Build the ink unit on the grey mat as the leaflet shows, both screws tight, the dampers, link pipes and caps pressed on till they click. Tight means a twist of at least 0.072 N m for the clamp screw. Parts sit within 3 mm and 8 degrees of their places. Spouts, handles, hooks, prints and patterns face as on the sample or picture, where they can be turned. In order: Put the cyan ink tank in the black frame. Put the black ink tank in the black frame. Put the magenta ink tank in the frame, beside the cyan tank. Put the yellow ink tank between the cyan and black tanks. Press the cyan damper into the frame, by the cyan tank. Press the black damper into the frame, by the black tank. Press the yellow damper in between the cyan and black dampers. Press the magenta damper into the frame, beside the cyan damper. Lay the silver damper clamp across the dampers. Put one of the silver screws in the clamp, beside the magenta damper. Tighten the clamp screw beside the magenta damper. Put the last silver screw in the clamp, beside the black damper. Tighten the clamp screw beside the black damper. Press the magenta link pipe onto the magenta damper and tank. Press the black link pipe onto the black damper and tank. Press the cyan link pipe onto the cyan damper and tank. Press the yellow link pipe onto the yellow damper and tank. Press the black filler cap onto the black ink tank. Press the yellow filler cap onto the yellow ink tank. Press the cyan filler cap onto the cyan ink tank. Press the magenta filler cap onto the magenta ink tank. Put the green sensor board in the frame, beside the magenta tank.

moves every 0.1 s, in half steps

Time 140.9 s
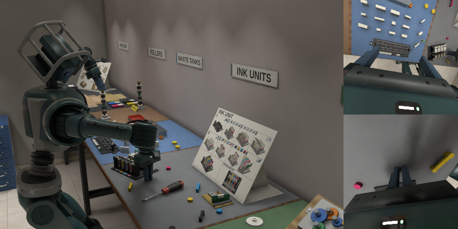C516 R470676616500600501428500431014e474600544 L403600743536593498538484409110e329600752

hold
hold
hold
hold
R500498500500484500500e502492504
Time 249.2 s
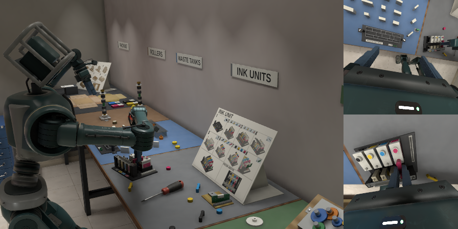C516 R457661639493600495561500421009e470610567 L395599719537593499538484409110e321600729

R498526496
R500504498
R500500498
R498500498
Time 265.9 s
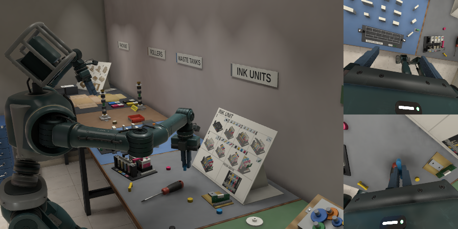C516 R509654602501600500592499460009e471603536 L395600720536593498538484409110e321600729

R411500567500524502500
R411502567500524500500
R411502567500522500500e506500541
R411500567500522502500
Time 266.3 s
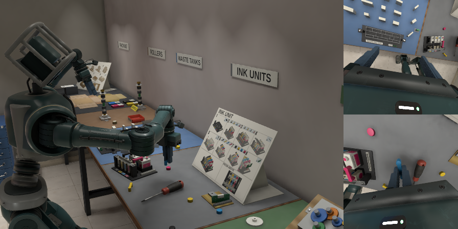C516 R490654616501600500584499446009e472604543 L395600720536593498538484409110e321600729

R411498567500524500500
R411500565500524500500
R411502565502522500500
R413502565502522502500
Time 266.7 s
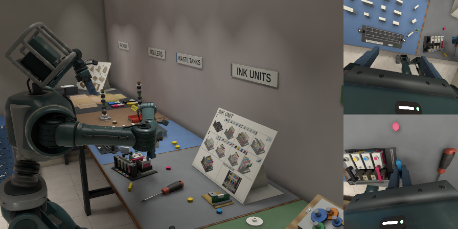C516 R471654631502600500574499432009e473605555 L395600720536593498538484409110e321600729

R415502563500522500500
R422504558500522500500
R439512544500516500500
R461518530500512500500
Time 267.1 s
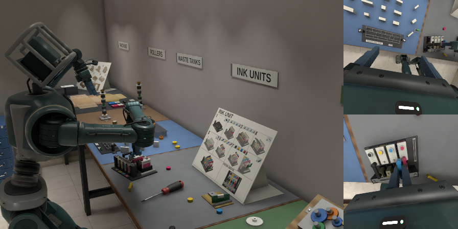C516 R454655643502600500563499422009e471607569 L395600720536593498538484409110e321600729

R482512514
hold
R500500500
hold
R500502500
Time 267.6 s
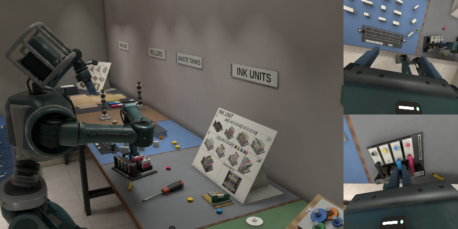C516 R452657645502600500561499421009e470608572 L395600720536593498538484409110e321600729

R500504500
R500506500502500502500
R500508500
R500510498
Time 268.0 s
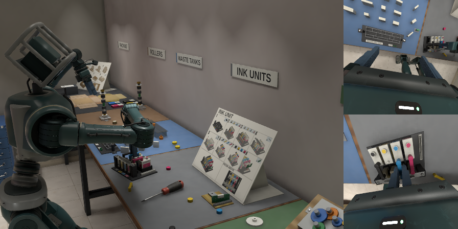C516 R452658645501600501561500421009e470609571 L395600720536593498538484409110e321600729

R500512498
R500512500
R500510500
hold
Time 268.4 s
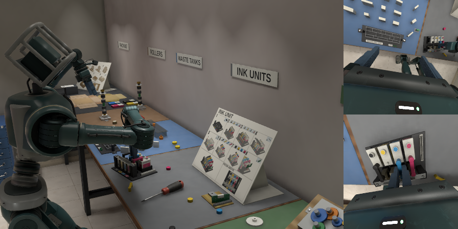C516 R452660645501600501561500421009e470610571 L395600720536593498538484409110e321600729

hold
hold
R500514498
R500526498
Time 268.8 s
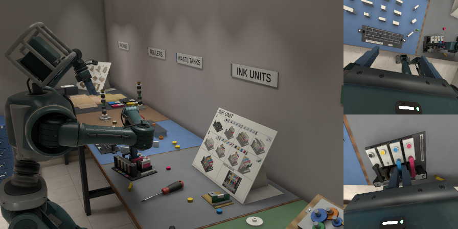C516 R452661645501600501561500421009e470610571 L395599720536593499538484409110e321600729

R500534496
R498542496498500500500
R498544496
hold
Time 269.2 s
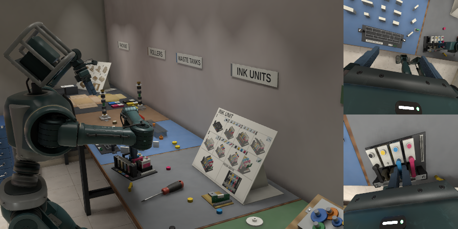C516 R452661645502600502561500421009e470610571 L395599719537593499538484409110e321600729

hold
R500522496
R500504498
R500500498
hold
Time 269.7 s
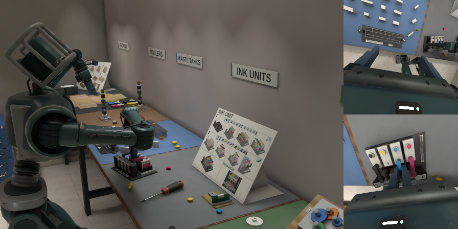C516 R452661645502600501561500421009e470610571 L395600720536593498538483409110e321600729

hold
hold
R500502500498500502510
R500502500498500502508
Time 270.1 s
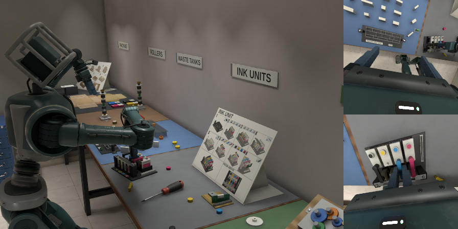C516 R452661645502600501561500421015e470610571 L395599720536593498538484409110e321600729

hold
hold
R498496500
R500480498500498500500
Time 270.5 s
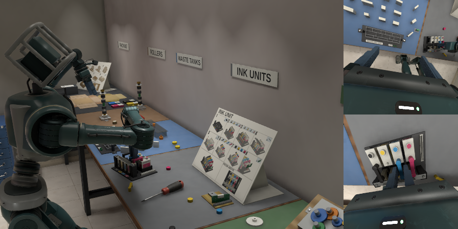C516 R452660644501600500561500421017e470610571 L395599720536593498538484409110e321600729

R501464488500492500500
R501466454500476500500
R498478419500460500500
R499488397500450500500
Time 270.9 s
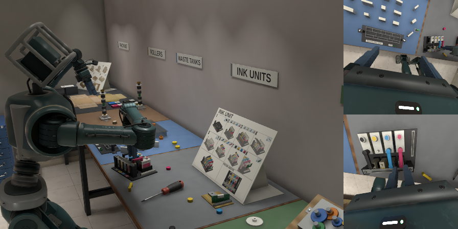C516 R452654633501600501576500435017e472607563 L395600720536593498538483409110e321600729

R500494389500448502507
R500502387500446502500
R498510389498446502500
R499526397498446502500
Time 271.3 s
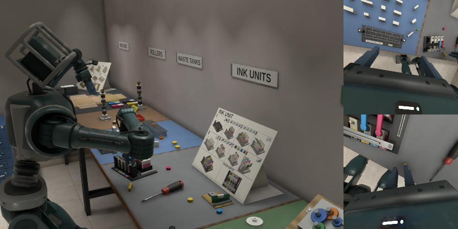C516 R452655609500600501595500470017e472606539 L395599720536593498538483409110e321600729

R499540411498450500500
R498546441500460500500
R499544474500472500500
R499528492498486502500
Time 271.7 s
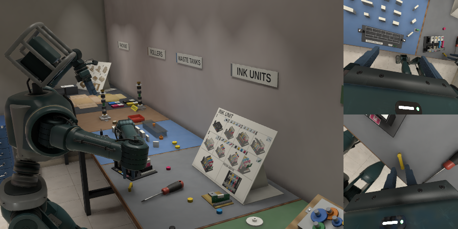C516 R452664599500600500600500496024e467609525 L395599720536593498538483409110e321600729

R500510498
R500502500500500500500
hold
hold
R502512502
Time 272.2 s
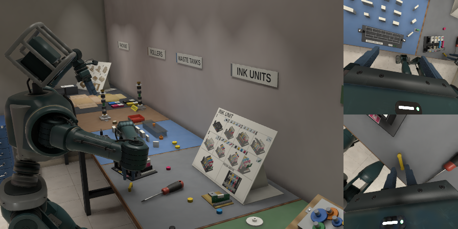C516 R452665599500600500600500496024e467610525 L395600720536593498538484409110e321600729

R503526506
R501538506
R502540504
R500536502
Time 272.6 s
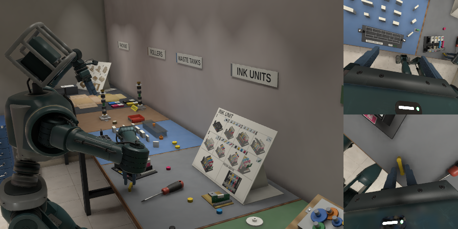C516 R452672600500600500600500496024e467613526 L395600720536593498538484409110e321600729

R500526500e500502502
R500512500e500500502
hold
R500500500500502500500
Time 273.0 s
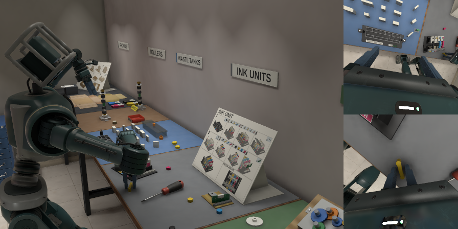C516 R452675600500600500600500496024e467614526 L395600720536593498538484409110e321600729

R500500500500502500476
R500500500500500500500
hold
hold
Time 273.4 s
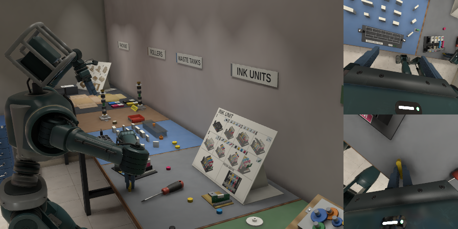C516 R452675600500600500600500496010e467614526 L395600720536593498538484409110e321600729

hold
hold
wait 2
R500480500500504500500
R500456502500512500500
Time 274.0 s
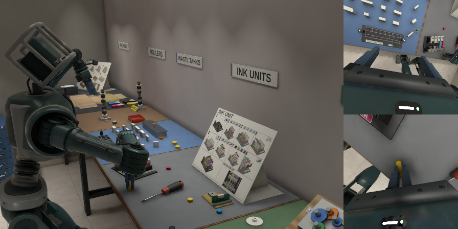C516 R452674600500600500600500495009e467614526 L395600720536593498538484409110e321600729

R501430510500524500500
R499416524500534500500
R494424554500538500500
R494444580498540500500
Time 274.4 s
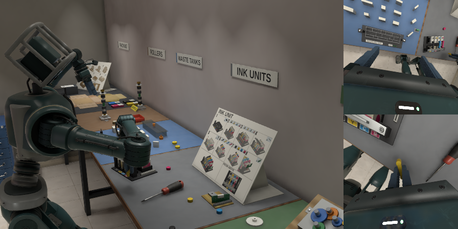C516 R452658605500600501596500473009e470608532 L395599720536593499538484409110e321600729

R492470600498542500500e520486613
R491490608500544500500
R491500610502544500500
R491502610502542498500
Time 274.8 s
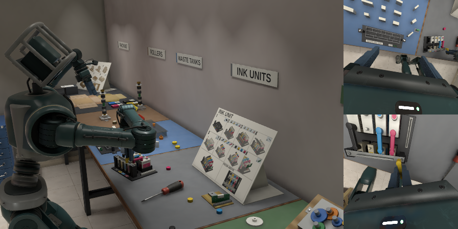C516 R450654628500600500583500444009e472607556 L395600720536593499538484409110e321600729

R491504608502540498500
R492508600502538498500
R496514576502530500500
R497520550500522500500
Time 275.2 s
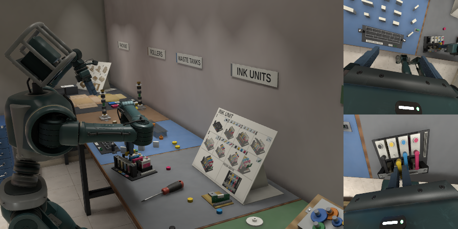C516 R448655648500600500565500424009e469607576 L395600720536593499538484409110e321600729

R500516522500512498500
hold
R500500500502500500500
hold
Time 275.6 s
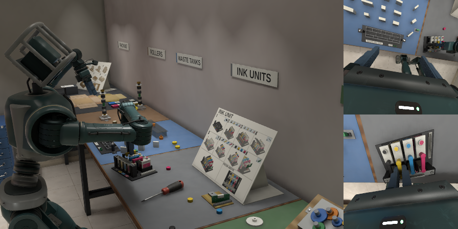C516 R448657651501600501561500421009e468608578 L395600720536593498538484409110e321600729

hold
R500502498
R500504498
R500508498
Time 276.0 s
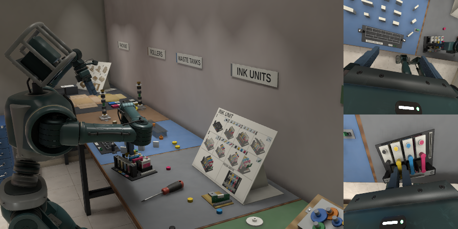C516 R448658651501600501561500421009e468609578 L395600720536593498538484409110e321600729

R500510500
R500512500
R500512500
R500508500
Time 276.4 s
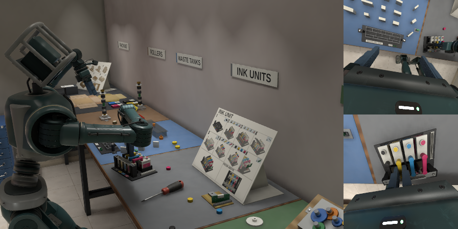C516 R448660651501600501561500421009e468610578 L395600720536593498538484409110e321600729

hold
hold
R500514498
R498528498
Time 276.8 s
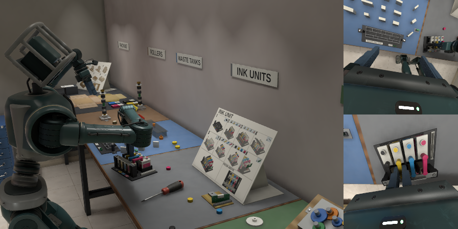C516 R448661650501600501561500421009e468610578 L395599720536593499538484409110e321600729

R500536496
R500544496
R500546496
hold
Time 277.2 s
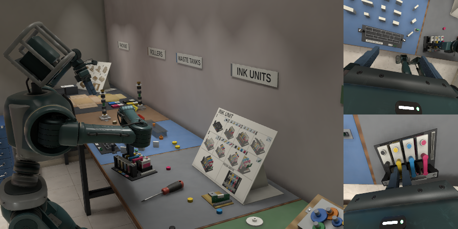C516 R448661651501600502561501421009e468610577 L395599719537593499538484409110e321600729

hold
R500522496
R500504498
R500500500
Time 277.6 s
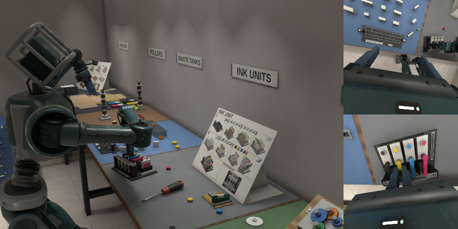C516 R448661651502600501561500421009e468610577 L395600720536593498538483409110e321600729

hold
hold
hold
R500502498500500502510
R500502498500500502508
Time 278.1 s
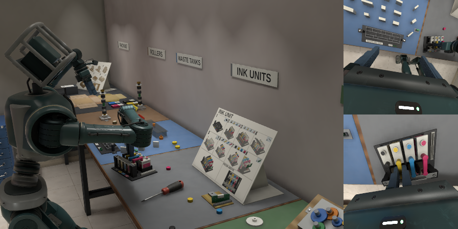C516 R448661651501600501561500421012e468610578 L395599720536593498538484409110e321600729

R500500500
hold
R500496500
R500482498
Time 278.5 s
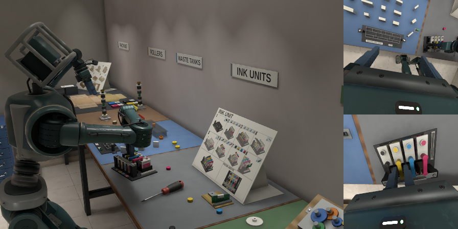C516 R448661650500600501561501421017e468610577 L395599720536593498538484409110e321600729

R505466490500502500500
R516466459498506500500
R528476426498512500500
R536488405500514500500
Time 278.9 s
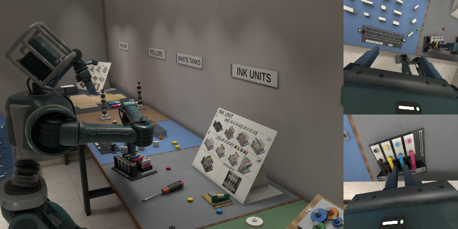C516 R451654642501600500557500418017e470607570 L395600720536593498538483409110e321600729

R537496399500514500517
R537500397500514500500
R539500397500516500500
R539500397498516502500
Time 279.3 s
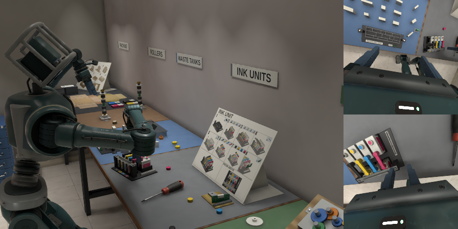C516 R459654621501600501548501412034e472607546 L395600720536593498538483409110e321600729

R539500397498514502500
R539500399498514500500
R539502397500514500500
R537502397500516500500
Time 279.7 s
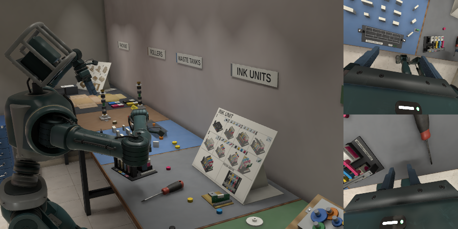C516 R467654599501600501538501408034e467606523 L395600720536593498538483409110e321600729

R539500397498516500500
R539500399498514500500
R539500399500514500500
R539500397500516500500
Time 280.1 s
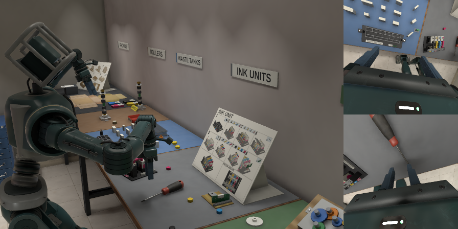C516 R475654577501600501528501404034e456604504 L395600720536593498538483409110e321600729

R539500397498516500500
R539500397498514500500
R541500400500514500500
R541500398500514500500
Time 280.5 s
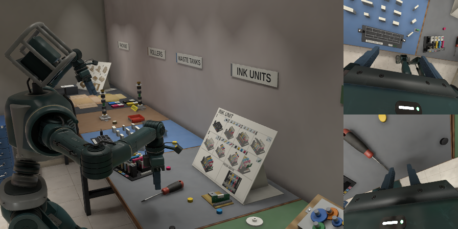C516 R484654555500600500517500401034e443600491 L395600720536593498538483409110e321600729

R539502397500514500500
R539504397500516500500
R539510399498516500500
R536526407498514500500
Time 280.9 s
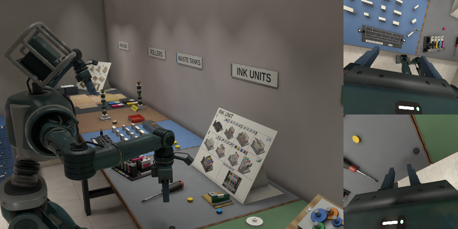C516 R492655533500600501506501400034e434598484 L395600720536593498538483409110e321600729

R530540421498514500500
R519548450500510500500
R508544477500508500500
R503526494
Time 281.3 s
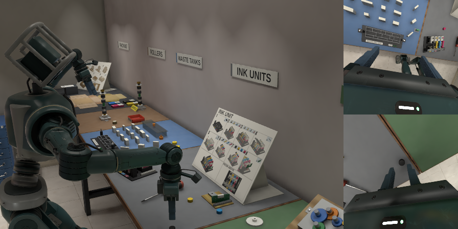C516 R496664521499600501498501400034e432597483 L395600720536593498538484409110e321600729

hold
hold
hold
hold
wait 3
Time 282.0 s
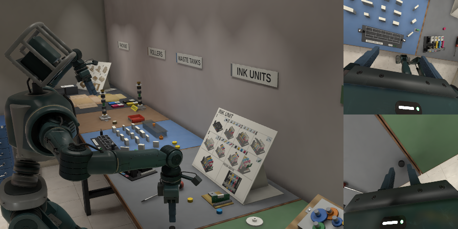C516 R496665521500600500497500400034e432598483 L395600720536593498538484409110e321600729

R498512500
R496526500
R496540498
R498542498
